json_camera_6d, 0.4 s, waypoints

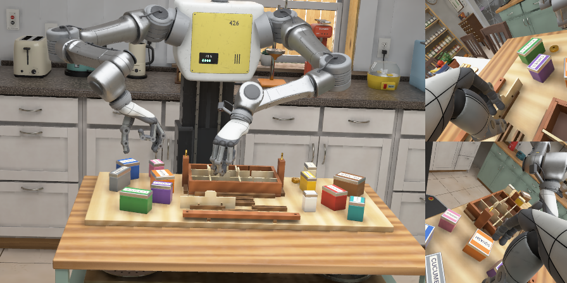R -208 17 1945, -5 96 28, 94 -5 34, 68, tips 12 9 134, 26 93 136, 7 93 136, -11 43 71. L 26 80 1931, -10 97 22, 44 -16 88, 15, tips 16 -35 134, 26 -66 136, 7 -66 135, -11 -44 71. Base. Camera 715, 5 -96 -27
{"right": {"position": [-0.208, 0.017, 1.945], "rotation": [-0.340, -0.278, 0.899, 0.939, -0.048, 0.340], "gripper": 0.068, "thumb": [0.012, 0.009, 0.134], "index": [0.026, 0.093, 0.136], "middle": [0.007, 0.093, 0.136], "ring": [-0.011, 0.043, 0.071]}, "left": {"position": [0.026, 0.080, 1.931], "rotation": [-0.893, -0.186, 0.411, 0.439, -0.155, 0.885], "gripper": 0.015, "thumb": [0.016, -0.035, 0.134], "index": [0.026, -0.066, 0.136], "middle": [0.007, -0.066, 0.135], "ring": [-0.011, -0.044, 0.071]}, "base": [0.000, 0.000, 0.000]}

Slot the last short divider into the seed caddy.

{"right": {"position": [-0.209, 0.018, 1.945], "rotation": [-0.340, -0.278, 0.899, 0.939, -0.049, 0.340], "gripper": 0.068, "thumb": [0.012, 0.009, 0.134], "index": [0.025, 0.093, 0.136], "middle": [0.007, 0.094, 0.136], "ring": [-0.011, 0.043, 0.071]}, "left": {"position": [-0.002, 0.114, 1.875], "rotation": [-0.998, -0.033, -0.057, -0.049, -0.205, 0.978], "gripper": 0.015, "thumb": [0.016, -0.035, 0.134], "index": [0.026, -0.067, 0.136], "middle": [0.007, -0.066, 0.135], "ring": [-0.011, -0.043, 0.071]}, "base": [0.000, 0.000, 0.000]}
